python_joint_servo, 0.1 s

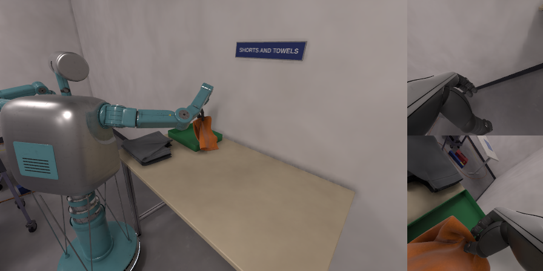R joints 73 64 -27 62 81 -96 -66, 521 -557 1009, 5 -25 -97, 60 78 -17, 7, tips 16 30 126, 21 53 126, 2 51 127. L joints 95 93 -76 123 78 -59 26, 464 403 1012, 9 -1 -100, -99 12 -9, 68, tips 15 -5 124, 21 -88 125, 4 -88 125. Torso joints 253. Base. Camera -651 -742 1438, 90 13 -42, 15 -99 2
right.servo_j([1.275, 1.118, -0.477, 1.086, 1.414, -1.682, -1.160])
right.gripper.move(0.007)
right.move_thumb(0.016, 0.030, 0.126)
right.move_index(0.021, 0.053, 0.126)
right.move_middle(0.002, 0.051, 0.127)
left.servo_j([1.666, 1.630, -1.328, 2.142, 1.354, -1.036, 0.461])
left.gripper.move(0.068)
left.move_thumb(0.015, -0.005, 0.124)
left.move_index(0.021, -0.088, 0.125)
left.move_middle(0.004, -0.088, 0.125)
torso.move(0.253)
base.move(0.000, 0.000, 0.000)

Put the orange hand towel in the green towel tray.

right.servo_j([1.269, 1.100, -0.494, 1.104, 1.390, -1.671, -1.138])
right.gripper.move(0.000)
right.move_thumb(0.019, 0.067, 0.110)
right.move_index(0.019, 0.034, 0.116)
right.move_middle(0.005, 0.036, 0.119)
left.gripper.move(0.067)
left.move_thumb(0.015, -0.006, 0.124)
